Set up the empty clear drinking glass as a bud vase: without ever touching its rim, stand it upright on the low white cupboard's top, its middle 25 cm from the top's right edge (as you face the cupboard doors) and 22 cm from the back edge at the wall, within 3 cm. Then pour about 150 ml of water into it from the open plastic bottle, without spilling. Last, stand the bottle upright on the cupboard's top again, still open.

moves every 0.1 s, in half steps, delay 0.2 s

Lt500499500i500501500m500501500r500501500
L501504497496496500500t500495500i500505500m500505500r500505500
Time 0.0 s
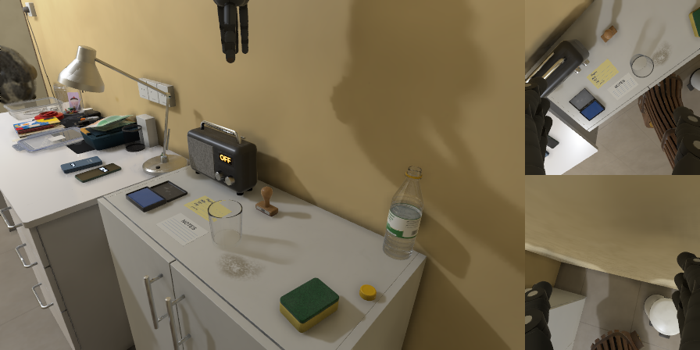C527 R495528218553583481455508411126t500425645i523574647m500574647r477574647e411445172 L485521441500600500501500400126t500576645i523426647m500426647r477426647e403481461

L506512493491492499500e506514498
L512524487483484500500t500495500i500505500m500505500r500505500
L518538479475474501500t500496500i500504500m500504500r500504500
L522548473469468503500t500498501i500501500m500501500r500501500
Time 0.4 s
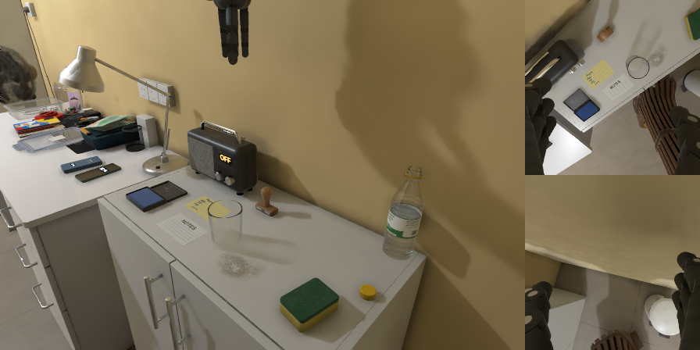C527 R495528218553583481455508411126t500425645i523574647m500574647r477574647e411445172 L486524439500600493508493401122t500571645i523431647m500431647r477431647e404485461

L523554470465466504500t500489503i500505502m500505502r500505502
L522558466463464505500t500499500i500501500m500501500r500501500
L521558464464464507500t500491502i500505501m500505501r500505501
L520558463464464507500t500504498i500497499m500497499r500497499
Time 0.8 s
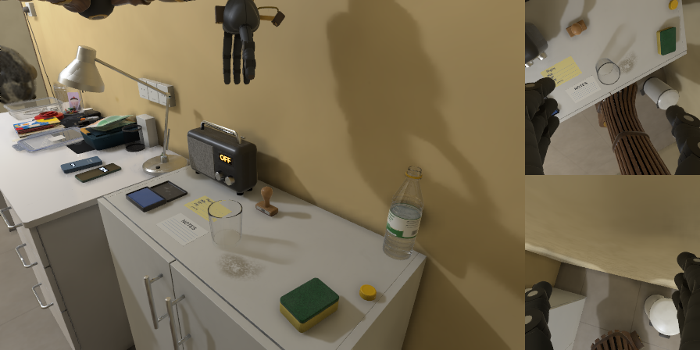C527 R495528219553583481455508411126t500425645i523574647m500574647r477574647e411445172 L491535432502595468533469411112t500564647i523435648m500435648r477435648e405496460

L520558461464462507500t500496500i500501500m500501500r500501500
L518558461464462507500t500504498i500498499m500498499r500498499
L518558461466462506500i500499499m500499499r500499499
L516556462468460506500
